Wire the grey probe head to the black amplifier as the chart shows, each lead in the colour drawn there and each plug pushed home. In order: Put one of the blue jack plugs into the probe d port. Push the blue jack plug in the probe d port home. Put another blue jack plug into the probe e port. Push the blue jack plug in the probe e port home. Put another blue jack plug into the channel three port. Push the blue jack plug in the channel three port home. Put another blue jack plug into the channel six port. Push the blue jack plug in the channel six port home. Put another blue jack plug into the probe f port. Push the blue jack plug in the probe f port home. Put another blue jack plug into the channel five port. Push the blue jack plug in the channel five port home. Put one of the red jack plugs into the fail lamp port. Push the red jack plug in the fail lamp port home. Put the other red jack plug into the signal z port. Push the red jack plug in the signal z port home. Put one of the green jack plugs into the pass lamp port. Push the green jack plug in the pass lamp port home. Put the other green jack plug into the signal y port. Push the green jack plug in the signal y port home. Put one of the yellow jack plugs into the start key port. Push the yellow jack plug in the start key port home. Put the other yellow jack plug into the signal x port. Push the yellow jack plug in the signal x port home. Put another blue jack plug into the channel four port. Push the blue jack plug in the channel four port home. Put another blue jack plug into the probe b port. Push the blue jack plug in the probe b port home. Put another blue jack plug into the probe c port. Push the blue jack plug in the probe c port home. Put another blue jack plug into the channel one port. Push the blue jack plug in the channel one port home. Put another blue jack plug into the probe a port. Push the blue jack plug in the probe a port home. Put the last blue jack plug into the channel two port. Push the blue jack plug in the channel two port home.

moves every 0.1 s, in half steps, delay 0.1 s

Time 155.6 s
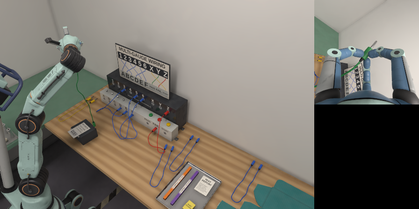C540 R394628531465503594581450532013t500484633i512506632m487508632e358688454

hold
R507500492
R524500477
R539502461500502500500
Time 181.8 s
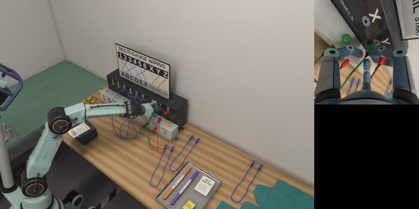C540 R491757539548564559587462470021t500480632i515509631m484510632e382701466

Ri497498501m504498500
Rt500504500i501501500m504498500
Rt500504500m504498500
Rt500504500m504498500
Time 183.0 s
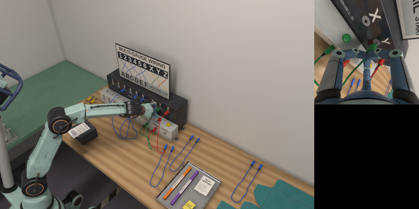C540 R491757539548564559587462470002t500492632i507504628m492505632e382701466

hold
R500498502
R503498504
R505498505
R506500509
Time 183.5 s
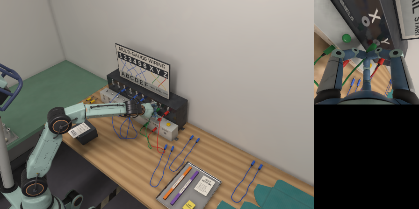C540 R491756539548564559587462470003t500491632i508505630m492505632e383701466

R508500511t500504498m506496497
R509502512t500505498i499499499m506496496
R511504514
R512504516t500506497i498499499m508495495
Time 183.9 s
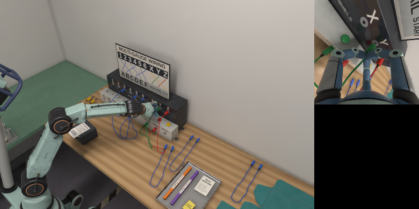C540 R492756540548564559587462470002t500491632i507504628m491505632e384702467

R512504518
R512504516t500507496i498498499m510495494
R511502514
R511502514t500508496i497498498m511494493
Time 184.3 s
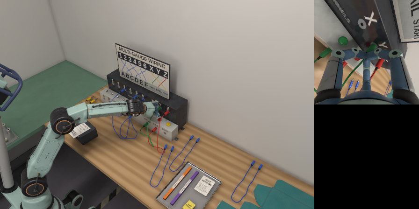C540 R494756542548564559587462470002t500491632i507504628m491505632e385704468

Ri496498498
Rt500509495i496497497m512493492
hold
Rt500510494i495497496m513492491
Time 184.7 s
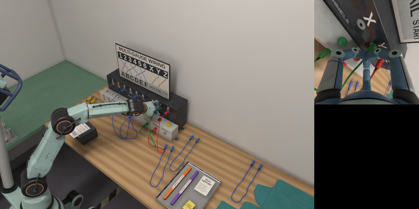C540 R494756542548564559587462470002t500491631i506504628m491505631e385704468

hold
R503502505
R498502500
R498502498t500506496i497498499m509495494
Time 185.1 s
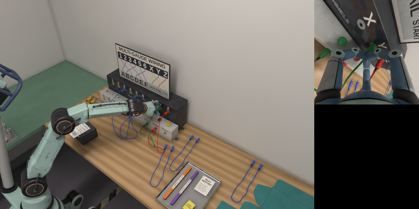C540 R494756542549564559587462470001t500492632i506504628m491505631e385703468

Rt500498499i503501502m501499498
Rt500493501i507503505m495502501
Rt500492501i508504505m495503501
Ri507504504m495503501
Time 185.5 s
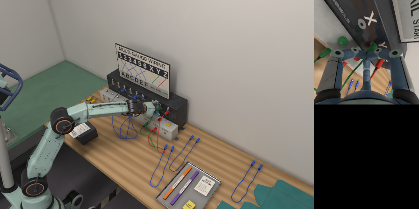C540 R493756541549564559587462470007t500487632i508505630m489506632e385703467

Rt500498500i507504503m497501500
Ri506504503m499500500
R500500502t500496500i510506503m496502500
R495496497m497502500
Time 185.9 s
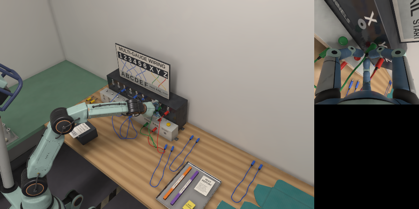C540 R493756541549564559587462470017t500484632i515509632m486508632e385703467

R489486488i502501500
R477470478
R463462477498500502500i497498499
R436470497497500505500
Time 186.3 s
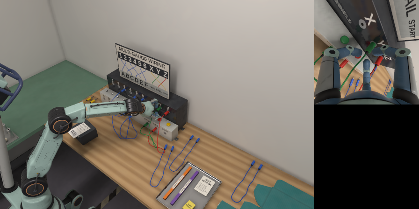C540 R490752538548564559587462470025t500480633i519511633m483510632e379699465

R413486524495500505500
R405500542493500506500
R402510551493500506500
R405514553493500506500
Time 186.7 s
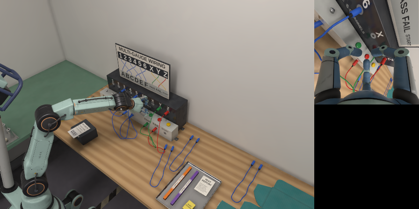C540 R471750544546568557589464471024t500479633i517510633m483510632e367693463

R407512552493500506500
R405512553495498505500
R405512553495498507500
R407514552495500507500
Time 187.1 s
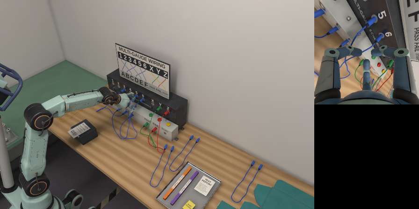C540 R450753555544572554590465473024t500479633i517510633m483510632e360691462

R405512553493500508500
R405512553493500506500
R405514553495500505500
R405514553495498507500
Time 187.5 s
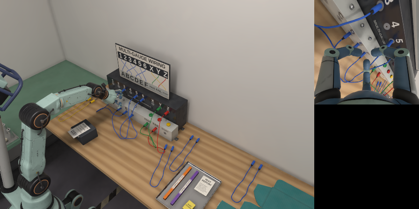C540 R429755567542576550591467474024t500479633i517510633m483510632e358690463

R405514553495498507500
R405514555495500505500
R405512555495500505500
R405512553493498508500
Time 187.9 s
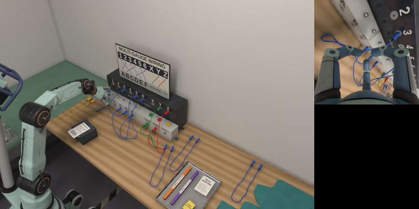C540 R408758578539579547592469475024t500479633i517510633m483510632e356692468

R405512553493498508500
R405514553495500505500
R405514553495500505500
R405514555495500505500
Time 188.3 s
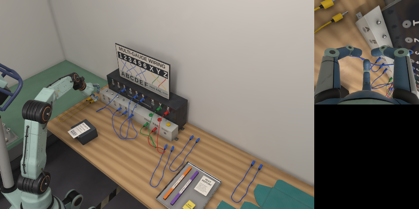C540 R387761590536583543593472477024t500479633i517510633m483510632e354696478

R411520553495498507500
R429542552495498505500
R457564548495500505500
R483568536
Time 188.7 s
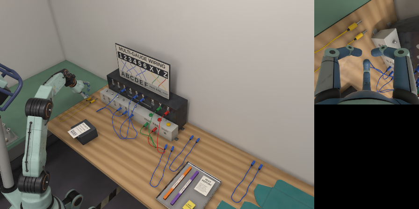C540 R370768601533586539594474479024t500479633i517510633m483510632e350703491

R503556522
R506530507
R502510502
hold
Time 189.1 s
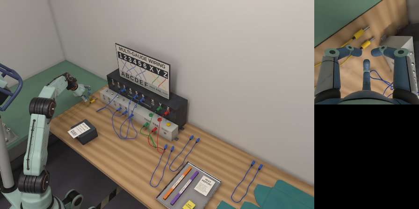C540 R369778605532587539594475479024t500479633i517510633m483510632e350706495

hold
R500510498500502500500
R499520496
R499516496500502500500
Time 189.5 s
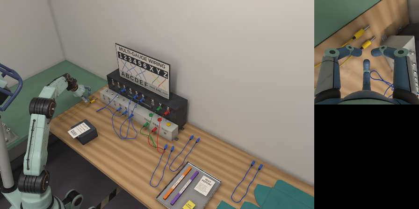C540 R369780604532587539594475478024t500479633i517510633m483510632e350706495

hold
hold
hold
R506510509500490500500
R514520518500480500500
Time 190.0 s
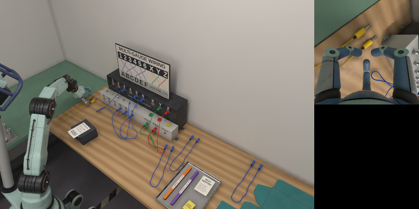C540 R369781604532586539594475478024t500479633i517510633m483510632e351706495

R519528525500476500500
R519530525500474500500
R513532516500482500500
R506534507500492500500
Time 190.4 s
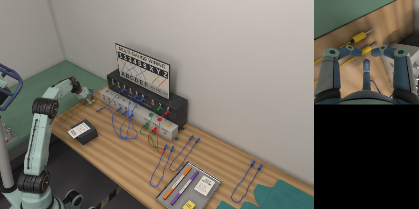C540 R373787609524587543597475495024t500479633i517510633m483510632e353710498

R501528504502496500500
R500520502t500505500i496497500m504498500
R500512498
R500506500t500505500i495498500m504498500
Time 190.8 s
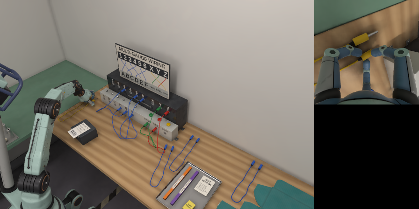C540 R373792610523586545597475497020t500482633i516509633m484509633e354710499

R500506500t500499500i499500500m501500500
Rt500502498i494497497m505497497
R500508500
R500508500
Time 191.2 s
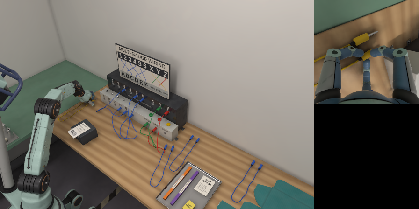C540 R373792610524586545597475497018t500484632i515509632m486509633e354710499

Ri496498498
Ri497498499
Rm504497497
Ri499499501
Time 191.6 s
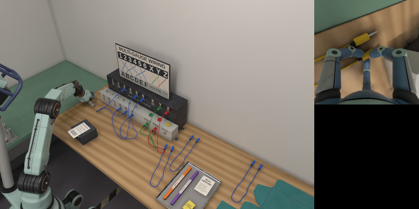C540 R373793610524586545597475497016t500484632i513508630m486509633e354710499

hold
R498492500
R498476500
R500464498t500503498m505496496
R499460496502496500500t500504498i497499499m506495496
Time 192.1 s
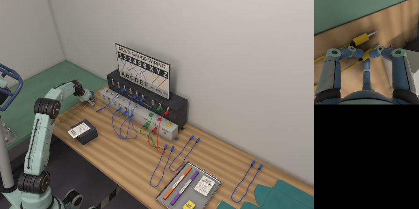C540 R373789610523586545597475497015t500484632i513507632m486509633e354709498

R499452494505492497500t500505498i496498499m507494495
R498440490509486496500t500505497i496498498
R499418484513480495500t500506497m508493494
R498400482517474492500t500506496m509492493
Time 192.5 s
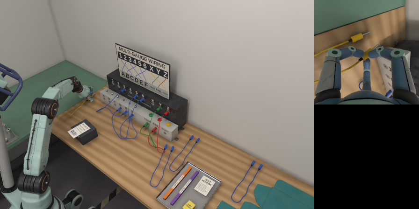C540 R373777608521583551596473504014t500484632i511506631m486509633e354703490

R498392480521472492500
R498394480521472494500t500507495i497498499m510491491
R498392480520472496500t500508495m510490490
R498394480520474498500
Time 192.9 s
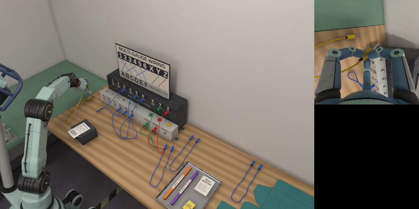C540 R372754605513573567592466519013t500484632i510505630m487509633e354694475

R498394482520474498500t500507495i499499500m509490491
R498392482522472497500i500500501
R498394482520470500500
R498392482521472502500t500508495i499500501m510489490
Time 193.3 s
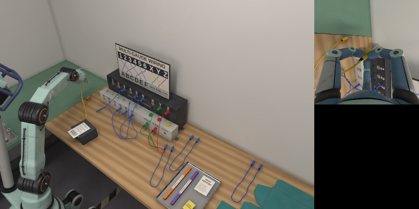C540 R371730601499562579586461532012t500485632i510505630m487509633e354690465

R498394482521472502500t500509494i498499500m511488489
R496394480521472502500i497499499m512487488
R494394479521476504500t500510493
R491396477520480506500
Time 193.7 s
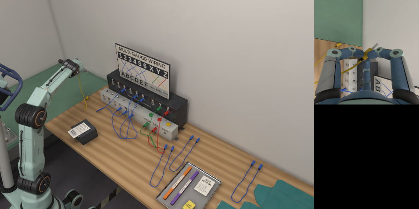C540 R370706597482549585580457542012t500485632i509505630m486508633e354689461

R489394476520482506500i498499500m512487488
R488398474520484506500
R484400471520488506500
R481400467518492507500
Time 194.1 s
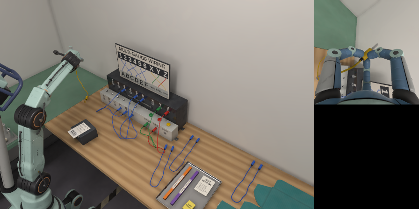C540 R367683591469535588576454545012t500485632i509505630m486508633e354689459

R479400466518496507500t500508494i501501502m510488489
R476400464518498507500t500507495i502501502m508490491
R476402462516500507500m509490491
R475400460516500507500m510489490
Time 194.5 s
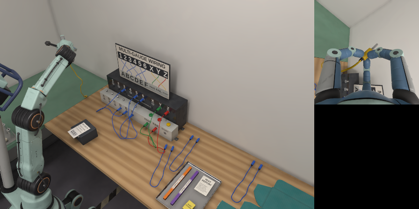C540 R362661584465523591577452541013t500484632i510506631m486508633e353688456

R481402457517500505500
R488408453517500505500t500508494
R501416447515500505500
R514430440511500506500
